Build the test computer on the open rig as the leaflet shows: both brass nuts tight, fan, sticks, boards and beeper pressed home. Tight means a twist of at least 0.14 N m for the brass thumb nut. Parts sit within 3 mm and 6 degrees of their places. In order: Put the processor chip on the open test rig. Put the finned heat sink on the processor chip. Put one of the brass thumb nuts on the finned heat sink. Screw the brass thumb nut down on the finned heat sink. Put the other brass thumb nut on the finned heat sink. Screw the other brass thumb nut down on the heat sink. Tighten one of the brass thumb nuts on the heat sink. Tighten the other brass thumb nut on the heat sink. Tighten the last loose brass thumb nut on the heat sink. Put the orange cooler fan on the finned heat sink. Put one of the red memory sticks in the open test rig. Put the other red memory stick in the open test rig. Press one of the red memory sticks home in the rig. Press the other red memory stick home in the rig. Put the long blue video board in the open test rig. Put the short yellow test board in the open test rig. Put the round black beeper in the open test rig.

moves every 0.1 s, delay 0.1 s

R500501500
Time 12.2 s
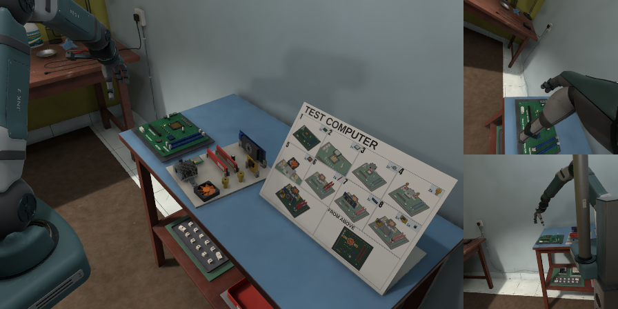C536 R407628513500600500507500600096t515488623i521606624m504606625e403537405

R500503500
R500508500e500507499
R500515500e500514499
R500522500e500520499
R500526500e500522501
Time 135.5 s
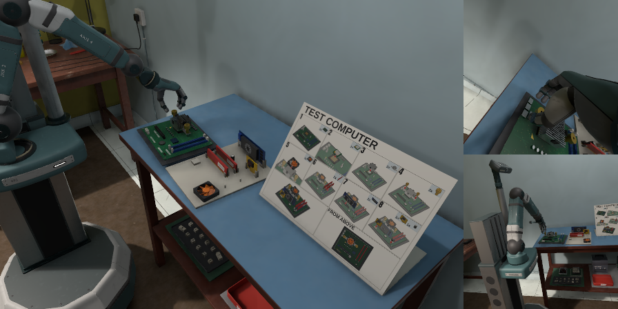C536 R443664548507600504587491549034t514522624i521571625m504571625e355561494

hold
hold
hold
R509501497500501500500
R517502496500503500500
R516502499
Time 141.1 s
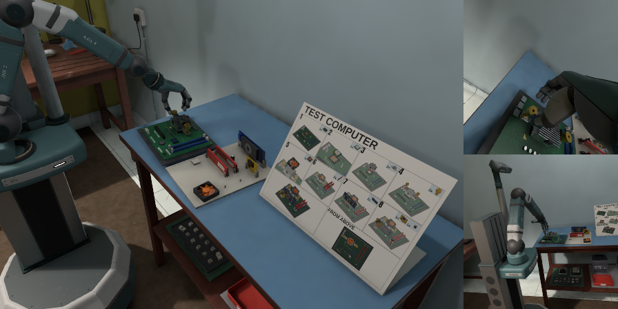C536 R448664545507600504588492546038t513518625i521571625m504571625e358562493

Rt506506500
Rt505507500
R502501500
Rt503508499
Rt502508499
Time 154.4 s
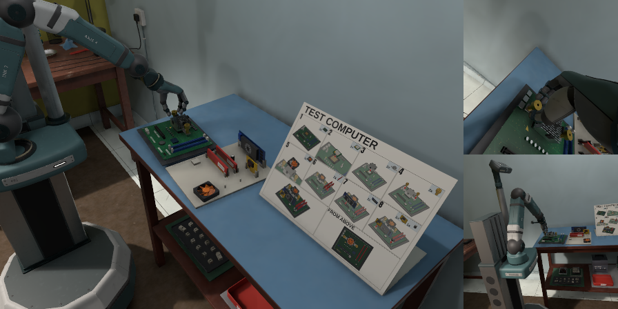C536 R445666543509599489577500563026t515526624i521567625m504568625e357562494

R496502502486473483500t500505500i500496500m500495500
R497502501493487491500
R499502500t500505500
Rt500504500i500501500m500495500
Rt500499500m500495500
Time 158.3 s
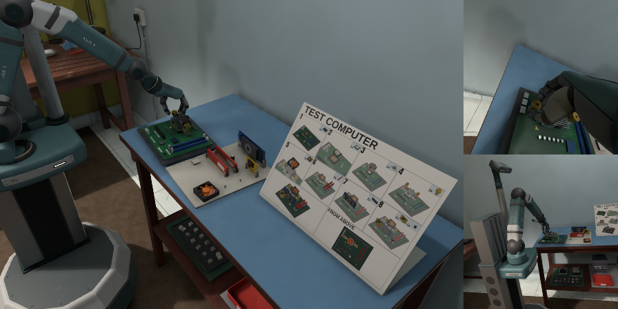C536 R445666543496598518597500523025t515526625i521567625m504566625e357562493

R500490500
R503486495497496498500
R508490486491490495500
R513495479486485492500
R515499474484482490500
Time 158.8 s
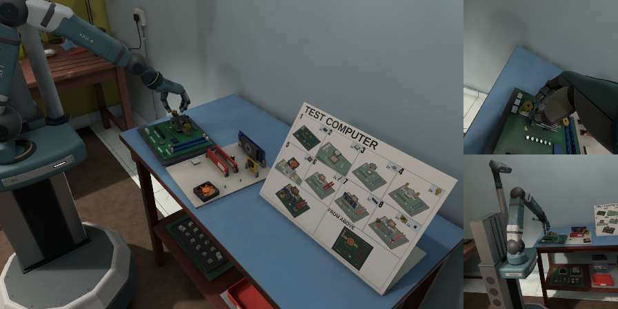C536 R448662539500600509595497532028t515525625i521569625m504568625e356561491

R515501473482480489500
R516502472481480489500
R516503473482481490500
R515505473482482491500
R511506479486486493500i500499500
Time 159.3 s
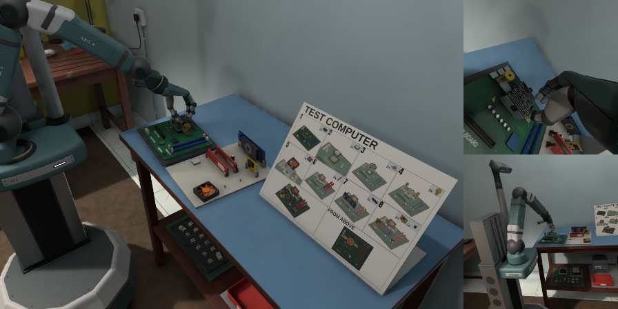C536 R456662524520596480577497564028t515525625i521569625m504568625e357562489

R505509489493493496500
R501511496
R500511499
R500509499500500500500t500506500i500496500m500495500
hold
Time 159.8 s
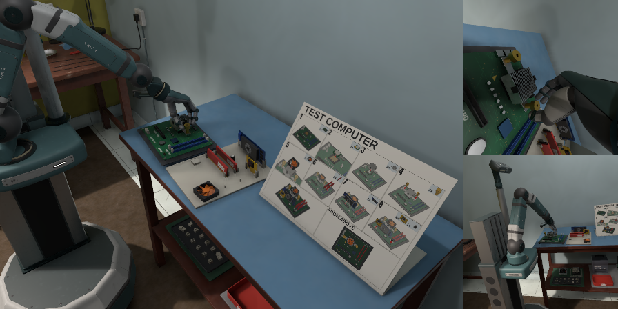C536 R459666520528592473570500571027t515526625i521568625m504568625e360563489

Ri500496500
R500501500t500505500i500496500m500495500
Rt500505500i500498500
Rt500500499i500501500m500495500
Rt500499499m500495500
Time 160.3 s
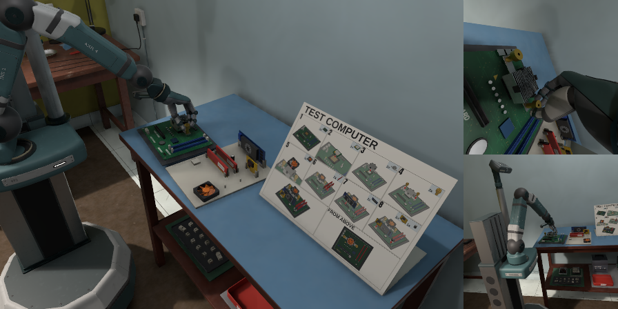C536 R459667520528592473570500571016t515531625i521564626m504561625e361563489

Rt500508498i500496499m500499499
Rt501518495i499490497m500497498
Rt501518495i499490497
R501501500503505503500t502519494i499489497m500495498
R503500499509514508500t502520493i500488496
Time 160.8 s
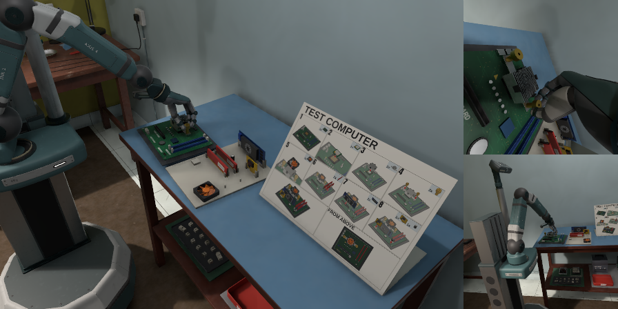C536 R459667520527593473571500571013t515533624i521563625m504560625e361563489

R503500498513520511500t503522492i500487496m501494497
R503500498514522510500t504525491i499485495m501493497
R503500498515523508500t504526490i499484494
R502500498515523507500m500493497
R502500497515523506500t505527489
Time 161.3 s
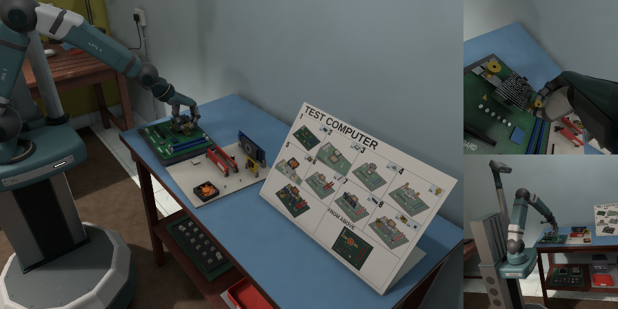C536 R459667520504600492592500540012t514533624i521562625m504559625e363564488

R502500497515523504500
R501500497516523502500
R501501497517523501500
R501501497513518500500
R501500499507509500500
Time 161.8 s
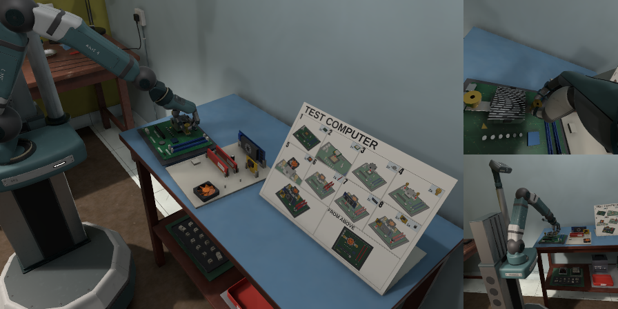C536 R459667519500598520600500500011t514534624i522562625m504558624e363563487

hold
hold
Rt505520493i498488496m501496499
Rt502507498i499496499m500499500
Rt500499500i500501500m500501500
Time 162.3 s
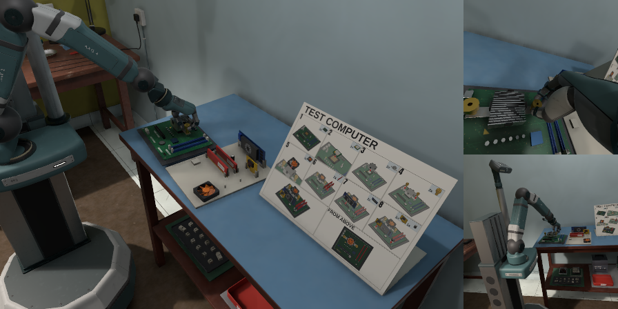C536 R459667519500597524600501495012t514533624i521562625m504558624e362563487

Rt499497500i501503500m500503500
Rt500496500i501505500m500505500
R500501500t501495500i500506500m500507501
Rt502495500i499502500m500506501
Rt501498500
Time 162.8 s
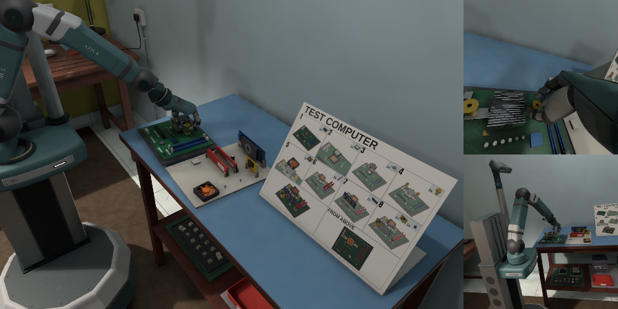C536 R459666519501597524600500495024t514527625i522568625m504564625e362563487

hold
hold
R500501502488484499500m500501500
R500501505477469497500
R499501506474463494500
R497502505475462491500
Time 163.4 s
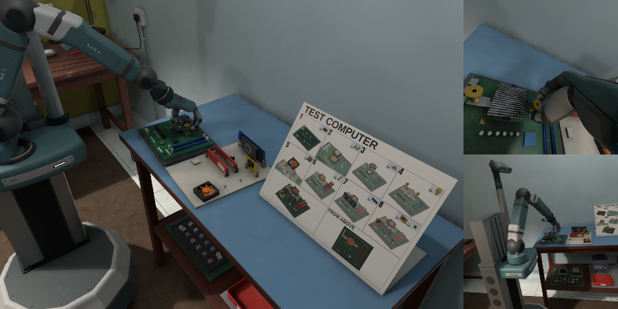C536 R459667519499600507598499517026t515526625i521567625m504567625e363564487

R496502504475462487500
R495502504477465484500t500506500i500495500m500495500
R496502503485478489500
Rt500506500i500495500m500495500
R500502500499499500500t500505500m500495500
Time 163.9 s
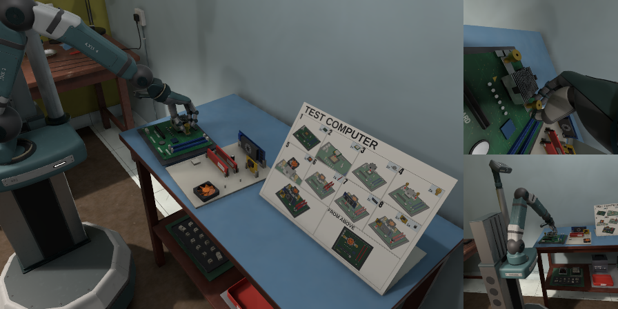C536 R459667520527593474571500571019t515530625i521564625m504564625e361563489

Rt500500499i500500499m500495500
Rt500500499m500495500
Rt501507498i500496499m500499499
Rt502517496i499490498m501497498
R500501499501502501500t502522493i499487496m501496497
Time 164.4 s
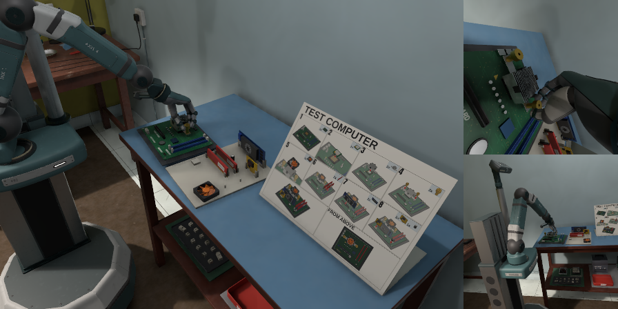C536 R459667520527592473570500571015t515531624i521563625m504559626e361563489

R501500499506509505500m501495497
R503500499511517509500i499487496m500494498
R503499498514522510500m500494498
R503499497515523509500t504523492i499486495m500493498
R503500497515523508500t504524491i499484494m500493497
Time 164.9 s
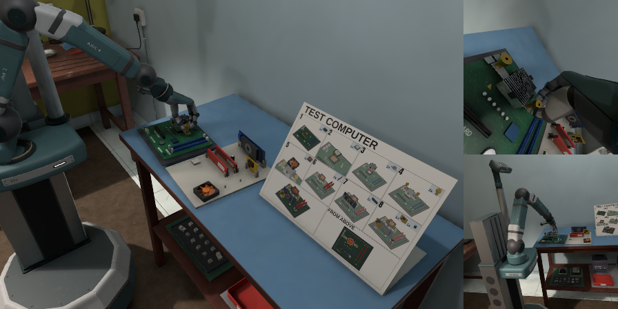C536 R459667520512598482584500555013t514533624i521562625m504559625e362564489

R502500497515523506500t504526490i499482494
R502500497515523505500i500482493
R501500497515522504500
R501501496516522502500
R500501497516521501500
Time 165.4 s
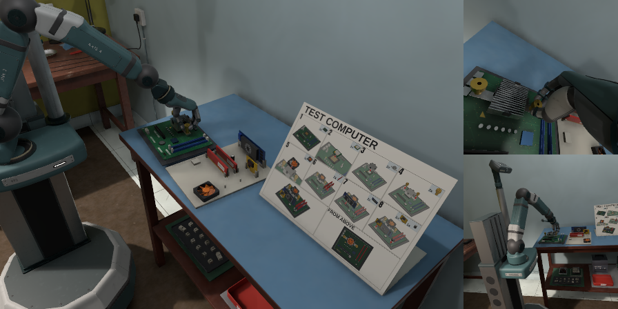C536 R459667519498600508599500516012t514533624i522561625m504558624e363564487

R500500498510514500500t506527489
hold
hold
R501500500t506520493i498487495m501496499
Rt502507499i499496499m500499500
Rt500499500i500501500m500501500
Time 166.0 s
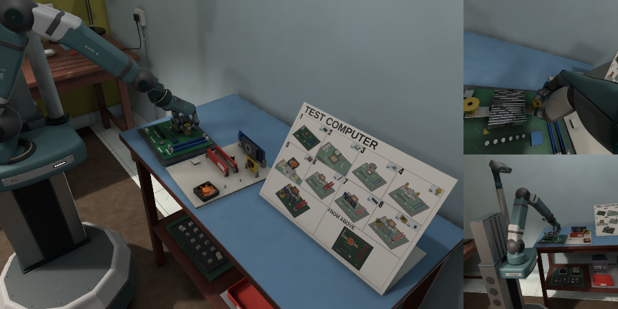C536 R459667519501597523600500495012t512533625i523562626m504558624e362563487

Rt500497500i500503500m500503500
Rt500496500i500505500m500505500
Rt502494500i499506500m500509501
R500501500500500500500t503495500i499503500m500507501
Rt503498500i499501500
Ri499500500
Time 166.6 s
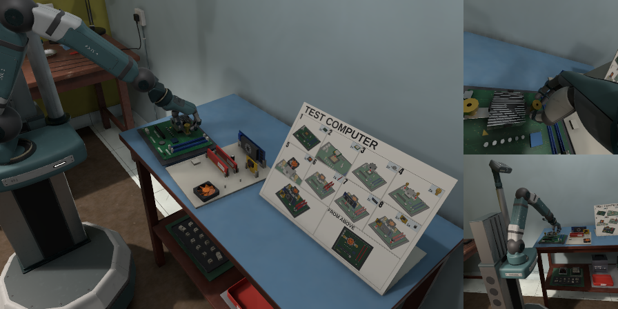C536 R459667519501597523600500495026t514526625i522567626m504567625e362563487

hold
R499501500498497500500
R500501503489485499500
R500501505479471497500
R499502505474463494500
R497502505474462491500
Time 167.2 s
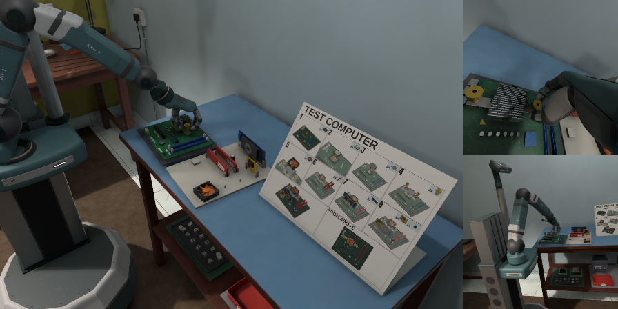C536 R459667519500600503597499524026t515526625i521567626m504567625e363564488

R496502505475462487500
R496502504477465484500t500506500i500494500m500495500
R496502502485478489500
Rt500506500i500494500m500495500
Rt500501500i500498500m500495500
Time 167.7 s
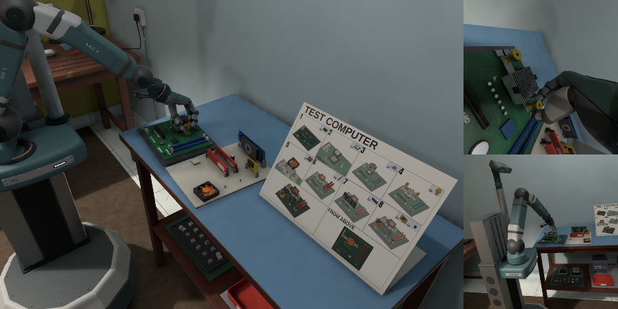C536 R459667520527593473571500571019t515530625i521564626m504564625e361563489

R500501500500500500500i500499499m500495500
Rm500495500
Rt501511497i499492498m501498499
Rt502521493i499486496m501496497
R500501500501502501500t502521493i499486496
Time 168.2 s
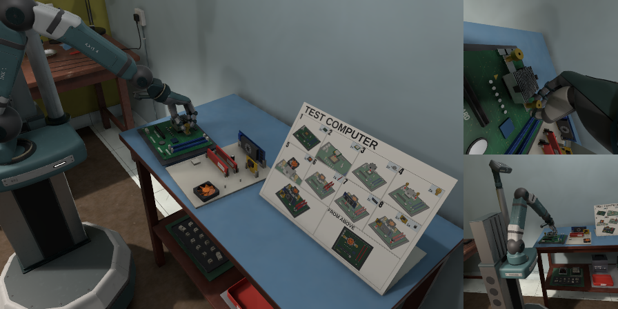C536 R459667520528592473570500571015t515531625i521562625m504560626e361563489

R501501499506509505500m500495497
R503500499512518510500
R503500498514522511500t503520493i499486495
R503500497514523509500
R502500497515523507500t504522492i499486495m501494498
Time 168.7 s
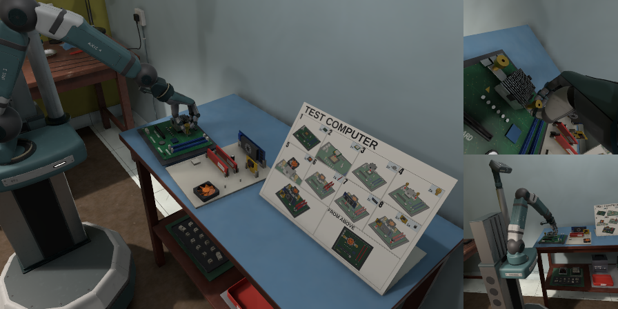C536 R459667520509598484586500551013t514532624i521561626m504559624e363564489

R502500497515523506500t504523492i499485495
R502500497515522505500t505524491i499484494
R501501497515522504500t505526490i498482493m500494498
R501501496516523502500i498483493
R500501496516521501500
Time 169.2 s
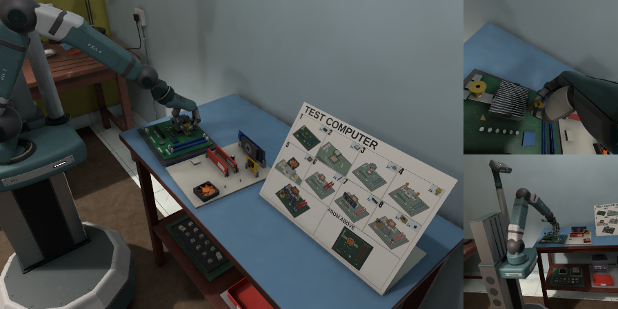C536 R459667520499599511599500512012t514532624i522560626m504559624e363564487

R500501497510513500500
R500500498504505500500
R501500499
hold
Rt503520493i499487495m500496498
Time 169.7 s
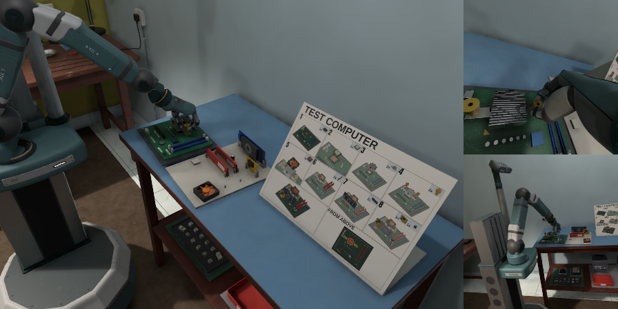C536 R459667519501597524600500495012t515533624i522560626m504558624e362563487

Rt501507498i499496498m500499499
Rt500499500i500501500m500501500
Rt500497500i500503500m500504501
Rt500496500i500505500m500506501
Rt500495500i499507500m500508501
Ri499504500
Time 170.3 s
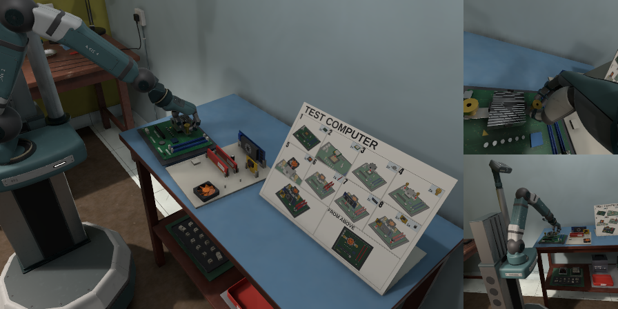C536 R459667519501597524600500495021t515528625i522565626m504563625e362563487

Rt500499500
R499501501498497500500
R499500503488484499500
R500500505479471497500
R499501505475464494500
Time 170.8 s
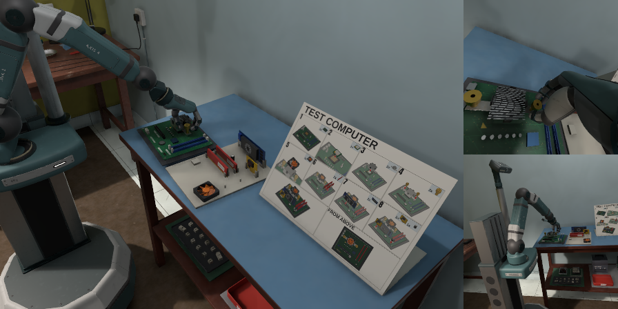C536 R459667519499599512599499511027t515526625i521568626m504567625e363564487

R498501505475462491500
R496502504475462487500
R495502503477465485500t500506500i500494500m501496500
R496502502485478489500
Rt500506500i500494500m500496500
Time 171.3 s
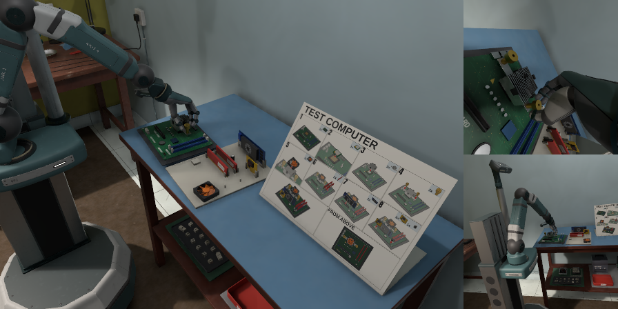C536 R459667520525593474572500569022t515529625i521565626m504565625e361563489

Rt500505500i500499500m500496501
Rt500500499m500496500
R500501500500500500500t500500499m500495500
Rt500507498i500494498m500498499
Rt501517496i499489497m500496498
R500501499501502501500t502522493i499486495m500495497
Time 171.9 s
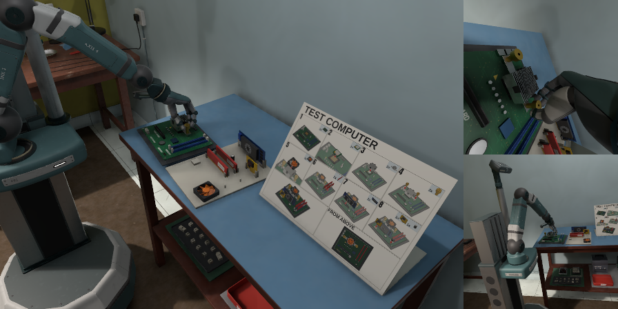C536 R459667520527592473570500571016t515531624i521562626m504560626e361563489

R501501499506509505500i499487496
R503500498511518510500
R504500498514522511500i499486495
R503500498515523509500t503522492i499484494m501494497
R503500497515523507500t504525491i499483494
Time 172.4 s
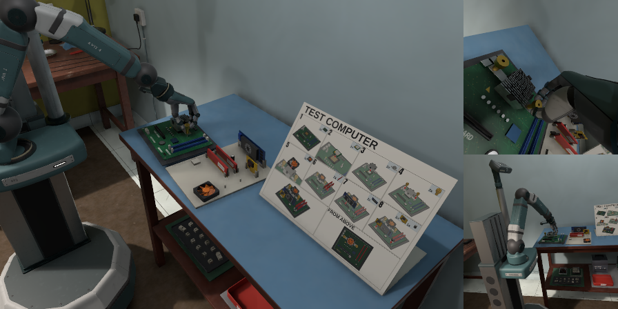C536 R459667520509598484586500551013t514533624i522562625m504559624e363564489

R503500497515523506500t504526490m501493498
R502500496515523505500m500494498
R501501496515522503500t505526490
R501501496516522502500i497483493
R501501496516521501500
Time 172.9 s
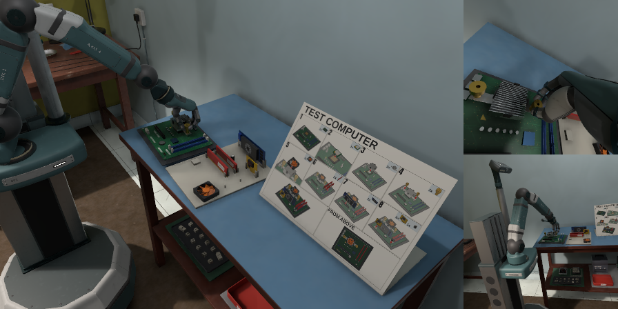C536 R459667519499599511599500512011t514534624i523561626m504559624e363564487

R501501497510514500500
R501500498504505500500
hold
hold
Rt501514496i500491497m500498500
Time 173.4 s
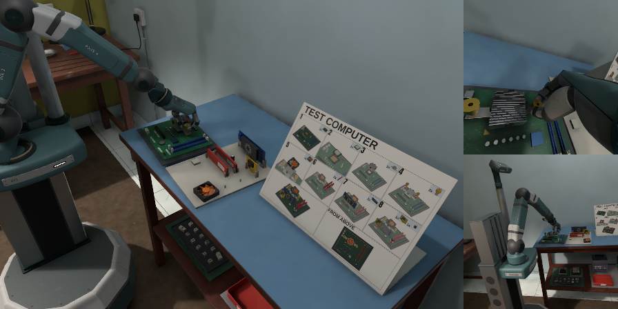C536 R459667519500597523600501495011t516533625i521561626m504557623e362563487

Rt499500500i500499500m500501500
Rt500498500i500502500m500502500
Rt500497500i499504500m500505500
Rt500495499i500506499m500508500
Rt500495499m500507501
Rt500497500i500502500
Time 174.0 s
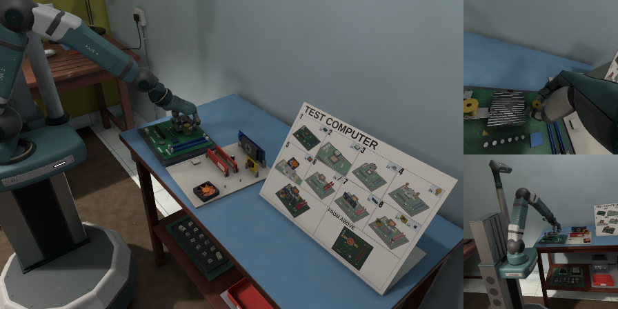C536 R459667519501597523600500495021t516528625i520566626m504562623e362563487

Rt500499500
R499501501t500501500i500499500m501501501
hold
R500501500
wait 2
R500501499
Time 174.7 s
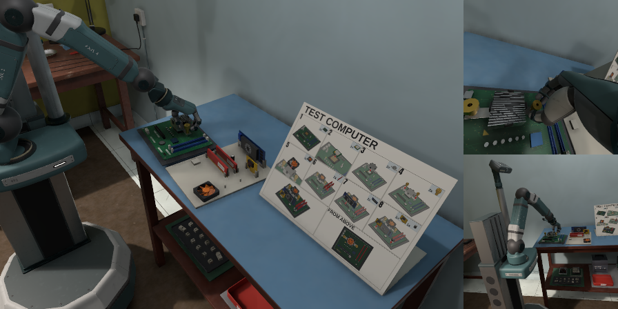C536 R459667519501597523600500496026t516526624i521567625m504567625e362563487

hold
R499502499
hold
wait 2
R500494500t500499500i500501500m500501500
R500487501499499500500
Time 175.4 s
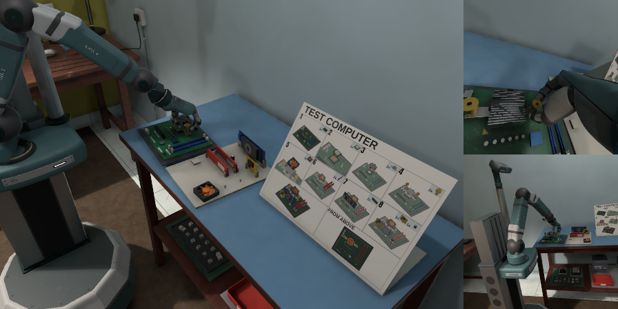C536 R459667519501597523600500496026t516526624i521567625m504567625e362563487

R496487507496493498500
R492491514492485497500
R489496519488479495500
R487500522487476494500
R486502524486475494500
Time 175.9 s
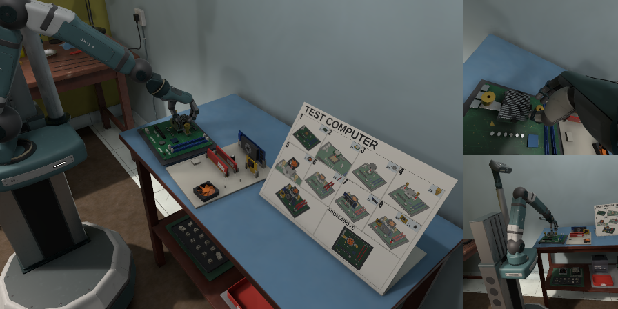C536 R456661524503599510598496519028t515525624i521568625m504568625e358562487

R486502525486475493500
R485502524486475493500
R485502524486475493500
R485502524487475492500
R485503524487476492500
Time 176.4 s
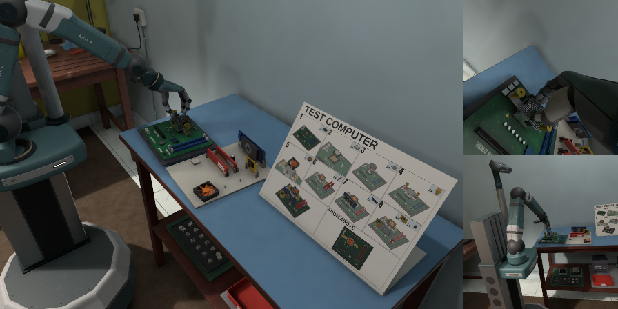C536 R449662535516598488578495563028t515525624i521568625m504568625e355561490

R486504521488478493500
R488506517490482494500t500501500
R492508511495489496500
R496510505498496498500
R499510502
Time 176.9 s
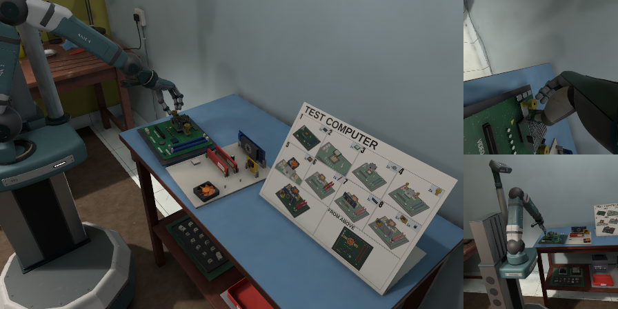C536 R444664543532592479555500584027t516526624i521568625m504568625e354561493

R500510501t500505500i500496500m500495500
hold
Ri500495500m500495500
R499501500t499504500i500498500m500495500
Rt499504500i500501500m500495500
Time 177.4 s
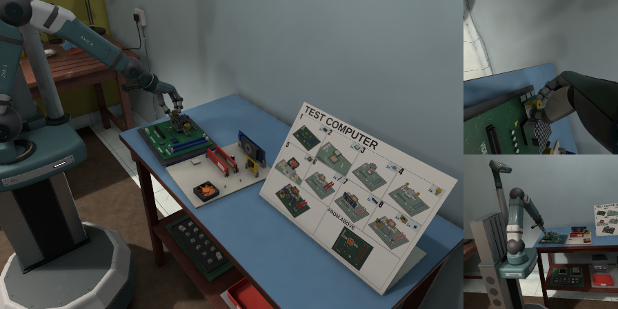C536 R444667544532592479554500584018t516531624i521565626m504563625e356562494

Rt500502500i500501500m500499500
Rt501508497i500492498m500498498
Rt502516494i500487496m500495497
R500501500501501501500t501514495i500489497
R501500499504508506500t502516495i499488497m500494498
R503500499508515511500
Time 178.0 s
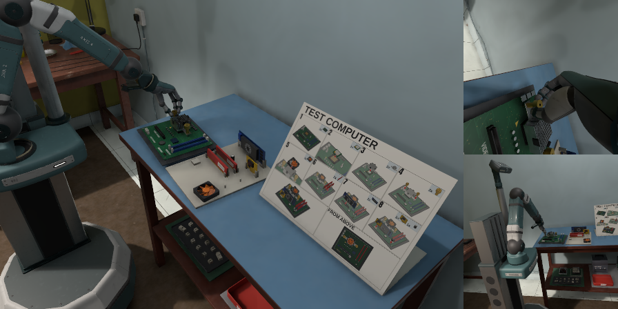C536 R444667544532593479555500583014t515533624i522563625m504561625e356562494

R503500499510519512500
R503500498511520511500i499489496
R503500497511520510500
R503500497511520508500
R502501497512520507500
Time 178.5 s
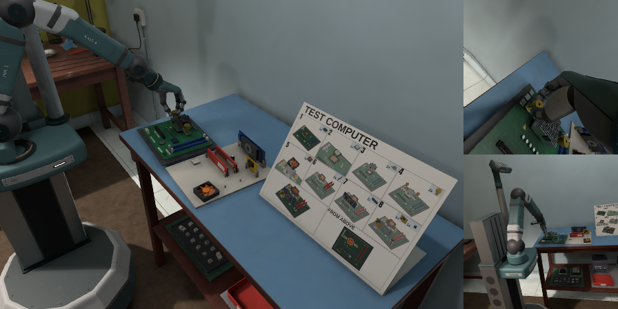C536 R445667544507599490579500561013t515533624i521563625m504560625e358563494

R502501497512520506500t502519493i499488495
R502501497512520506500t502517494i499489496
R501500497512518505500i499488496
R501500497508512502500t502520492i499487495
Rt502522491i499485495m500495498
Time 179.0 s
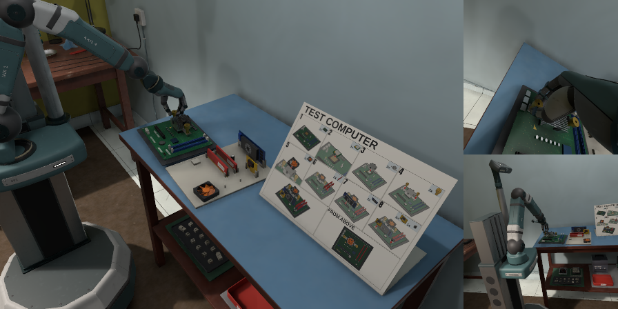C536 R445667543496599512596501530012t516533624i521563625m504559624e358562493

Rt502523491i499484494
Rt501523491
Rt501517494i499488496m501497499
Rt500506498i500496499m500499500
Rt500499500i500501500m500501500
Rt500497500i500503500m500503500
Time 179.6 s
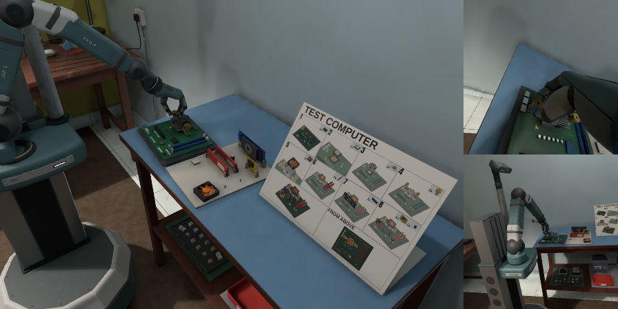C536 R445667543496599515597500526013t517533624i521563625m504559624e358562493

Rt500496500i500504500m500505500
hold
Ri500501500
R500502501m499503501
Rm499503501
hold
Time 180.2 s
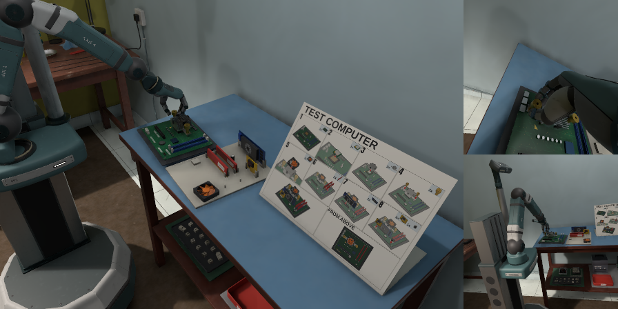C536 R445667543496599515597500526021t517529624i521567625m504562624e358562493

Rm500504501
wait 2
R500501502491487497500
R499500503482473493500
R498500504479467489500t499499500
R497501504481467487500
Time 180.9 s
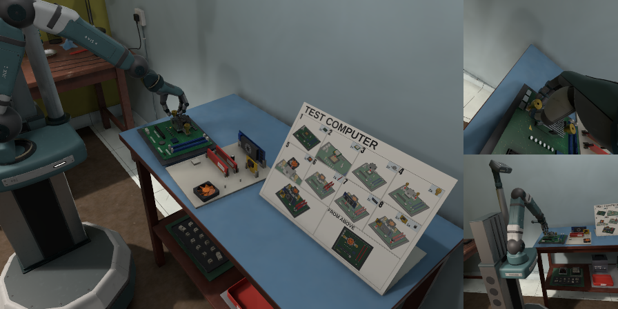C536 R445667543502600498587500549023t517528624i521567625m503566625e358563494

R495502503482467484500t499498500
R495502502483469482500t499504501i500495500m501496501
R496501501490481487500t499504501
R498501501496493495500t499504500i500495500m500495500
Rt500506500i500500499m500494500
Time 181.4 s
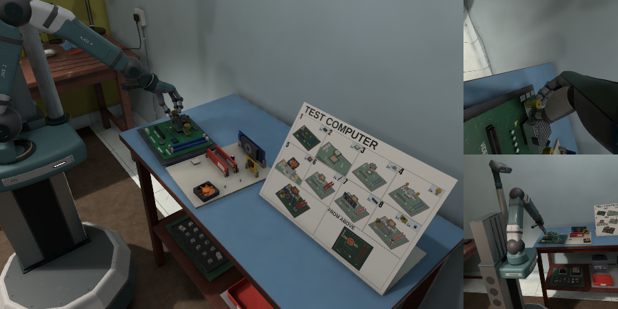C536 R444667544532592479555500584018t515531625i521565626m504563626e356562494

Rt500504500m500494500
Rt500501500m500497500
Rt501509497i500491499m500497498
Rt501516494i499488497m500495496
R500501500501502501500t501514495i499490498m500496497
